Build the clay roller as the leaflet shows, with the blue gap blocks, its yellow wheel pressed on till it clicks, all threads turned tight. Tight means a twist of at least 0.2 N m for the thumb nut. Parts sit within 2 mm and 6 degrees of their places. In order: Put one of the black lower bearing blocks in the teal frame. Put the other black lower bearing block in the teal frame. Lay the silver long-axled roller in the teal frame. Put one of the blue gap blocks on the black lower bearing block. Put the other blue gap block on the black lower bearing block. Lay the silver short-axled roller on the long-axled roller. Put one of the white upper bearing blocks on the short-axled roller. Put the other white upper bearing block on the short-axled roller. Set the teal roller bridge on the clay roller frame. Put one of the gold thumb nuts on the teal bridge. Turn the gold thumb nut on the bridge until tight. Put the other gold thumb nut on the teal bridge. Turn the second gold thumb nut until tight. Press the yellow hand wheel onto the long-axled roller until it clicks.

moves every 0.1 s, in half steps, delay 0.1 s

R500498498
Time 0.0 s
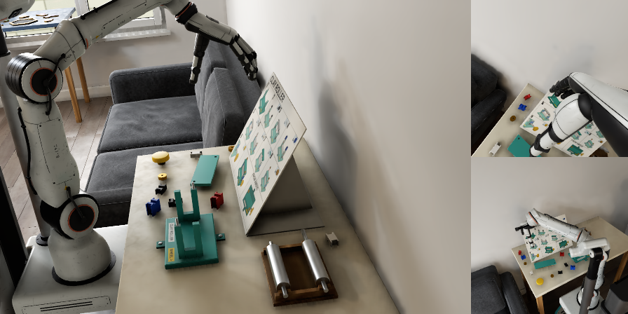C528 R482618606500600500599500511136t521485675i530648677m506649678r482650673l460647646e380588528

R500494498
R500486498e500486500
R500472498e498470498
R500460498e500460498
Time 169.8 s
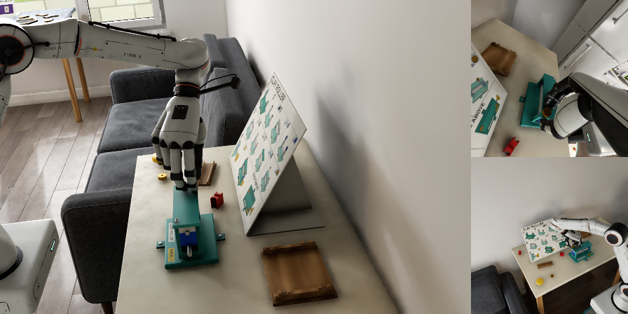C528 R463654520500600499475499403036t521538676i534597678m509594677r486558588l469556579e378564508

hold
R500494498
R498470500
R494448509
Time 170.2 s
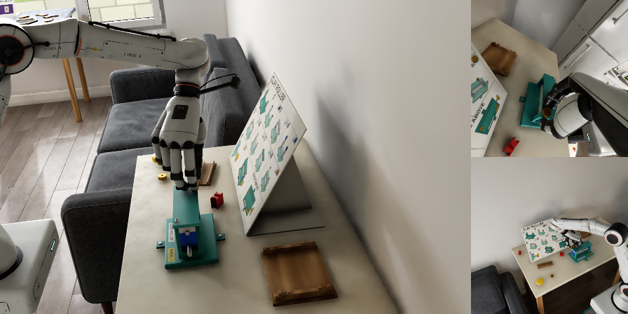C528 R464654520500600499475499403034t521539676i534594678m509594677r486557594l470555584e378564508

R479462542
R467492577500498500500
R458520593500496500500
R456536591500496500500
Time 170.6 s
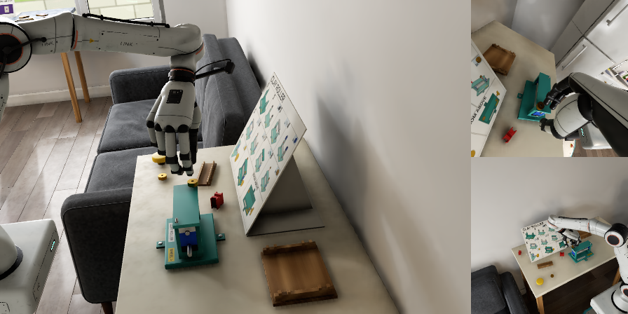C528 R460647529500600499476499403034t521539676i534594678m509594677r486557594l470555584e376564511

R455542589500496500500
R453544590
R455542587502496502500
R455542587
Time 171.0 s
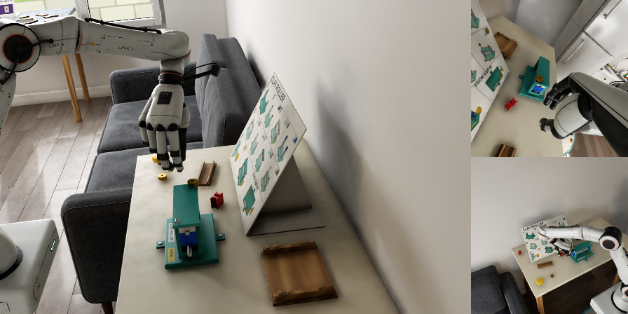C528 R450656550501600498478498402034t521539676i534594678m509594677r486557594l470555584e376567520

R455542589504496499500
R456544591502496500500
R459542587502496502500
R466540579
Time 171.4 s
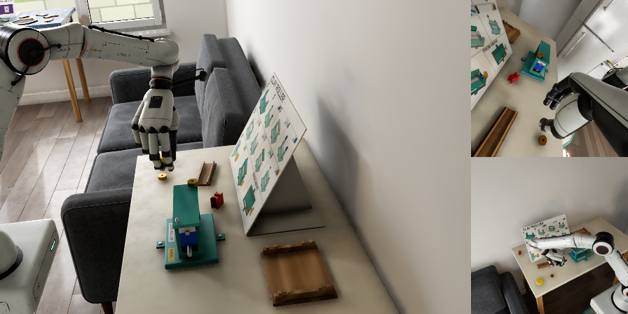C528 R441666570501600498481498402034t521539676i534594678m509594677r486557594l470555584e376573530

R474530560504498501500
R483520540
R491508520504498499500
R495502507
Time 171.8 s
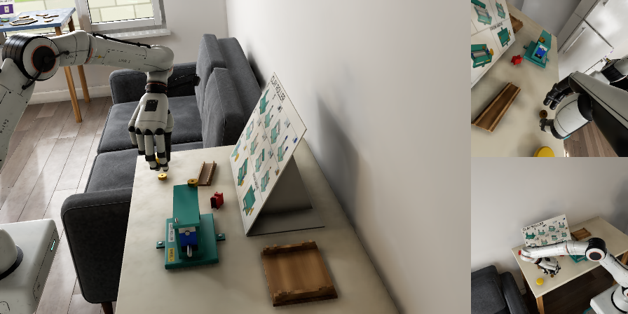C528 R435673583500600498483498402034t521539676i534594678m509594677r486557594l470555584e377579539

R498500500
hold
hold
hold
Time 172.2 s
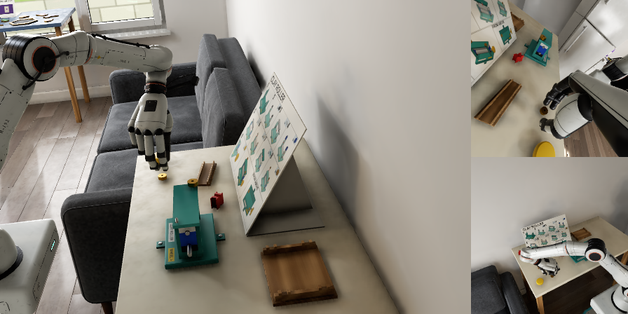C528 R435673585500600499483499401034t521539676i534594678m509594677r486557594l470555584e376579539

R493508485
R489520474500498502500
R492526477
R496526487
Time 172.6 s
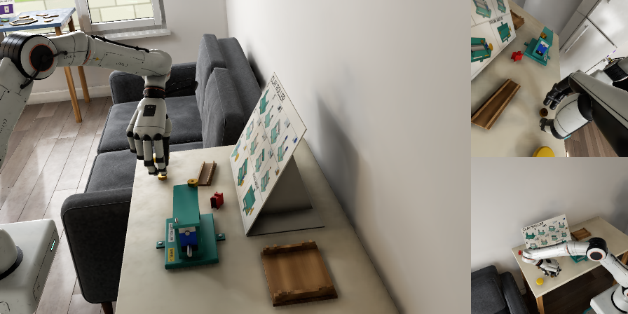C528 R434677582500600499484499401034t521539676i534594678m509594677r486557594l470555584e376578538

R497524494
R497520496
hold
R498502498
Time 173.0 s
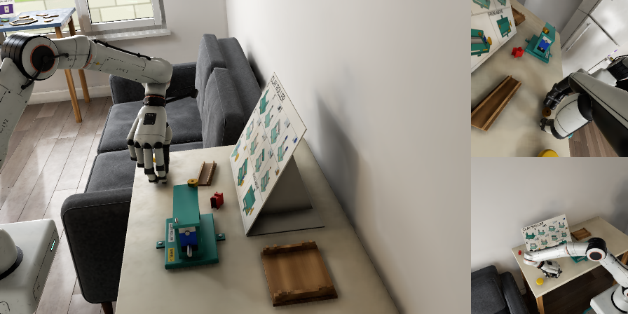C528 R433681581500600499484499401033t521539676i534594678m509594677r486557594l470555584e376578538

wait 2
Rt500504500i500495500m500496500
R500500498498500500500t500509500i500490500m500490500
Rt500511500i500490500m500490500
Rt501503500i500499500m500499500
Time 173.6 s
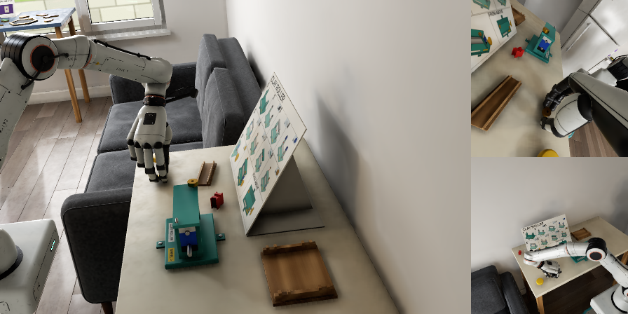C528 R433681581500600499484499401021t521544676i534587678m509587678r486557594l470555584e376578538

R497500496t501506498i499498499m500499499r500501497l500501498
Rt501510497i499497498m500497498r500500496l501500496
Rr500500496l501501496
Ri499495499m500496499r500500496l501501496
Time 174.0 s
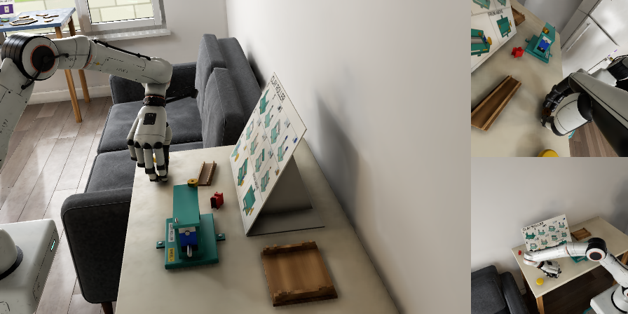C528 R433681581500600499484499401017t521548676i534585677m509586677r486557590l470556581e376578538

R500496498r500500496l501501497
R500478498r500501496l500501497
R499456496t501509498m500496499r500501496l500501497
R503442481500498500500
